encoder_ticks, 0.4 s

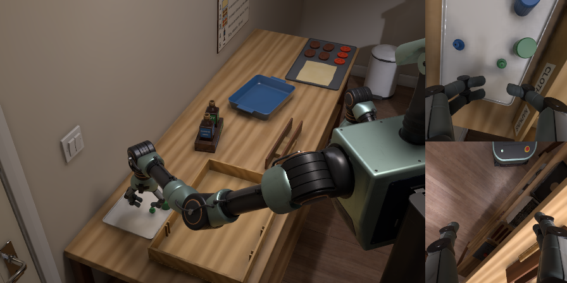R joints 26 -7 90 -7 -115 -90, 536 -195 121, 0 0 -100, 0 100 0, 126, tips 0 -75 146, 12 74 147, -12 74 147. L joints 30 36 57 30 -90 43, 532 552 64, 3 3 -100, -47 -88 -4, 32, tips 0 25 129, 12 -24 130, -12 -24 130. Torso joints 832. Base. Camera -585 653 1229, 75 -22 -63, -29 -96 0
2340,1970,3071,1970,734,1024,126,0,-75,146,12,74,147,-12,74,147,2392,2461,2696,2388,1026,2536,32,0,25,129,12,-24,130,-12,-24,130,832,0,0,2048

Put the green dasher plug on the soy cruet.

2339,1969,3072,1969,734,1024,126,0,-75,146,12,74,147,-12,74,147,2457,2419,2625,2340,1014,2422,32,0,25,129,12,-24,131,-12,-24,131,832,0,0,2048
